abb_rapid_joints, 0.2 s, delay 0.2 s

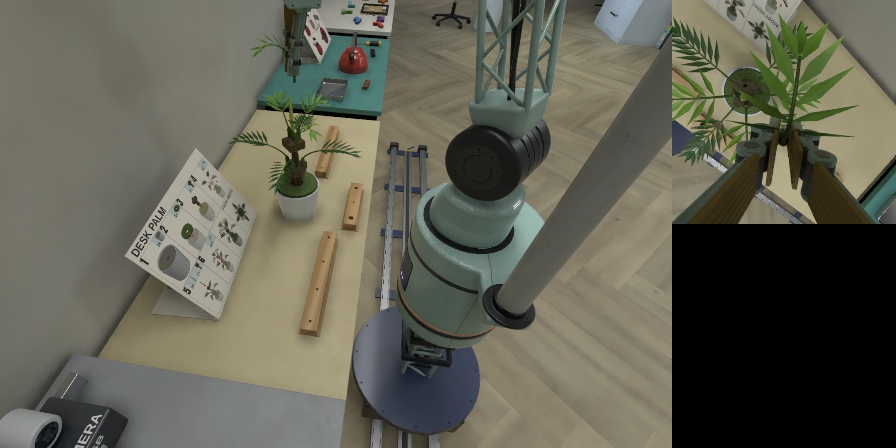R joints 37 11 125 2 34 107, 508 -348 1210, 16 -9 -98, 56 -81 16, 11. Torso joints 193. Base. Camera 251 574 1583, 9 -68 -72, -99 -15 2
MoveAbsJ [36.7,11.3,124.7,2.1,33.7,106.7], vmax, fine, tool0;
g_MoveTo 11.0;
Set_torso [193.3];
Set_base [0.0,0.0,0.0];

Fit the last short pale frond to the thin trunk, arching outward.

MoveAbsJ [30.0,14.4,126.3,3.8,35.8,102.5], vmax, fine, tool0;
g_MoveTo 0.1;
Set_base [0.0,0.1,0.0];
